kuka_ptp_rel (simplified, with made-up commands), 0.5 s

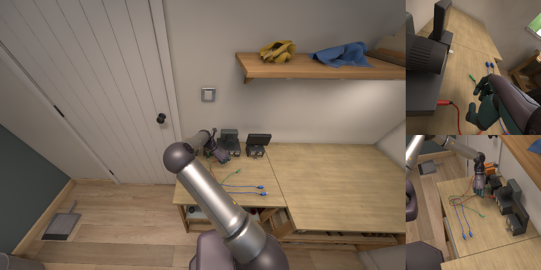R joints -47 68 -49 79 13 66 124, 566 47 72, 13 -6 -99, -42 -91 0, 8, tips 17 30 106, 18 64 108, 6 43 74, -10 40 66, -22 39 59. Torso joints 691. Base. Camera 25 158 801, 73 2 -69, 3 -100 0

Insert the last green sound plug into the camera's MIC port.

PTP_REL {A1 8.46, A2 2.67, A3 -0.12, A4 3.21, A5 5.07, A6 0.47, A7 4.65}
GRIP(8.8)
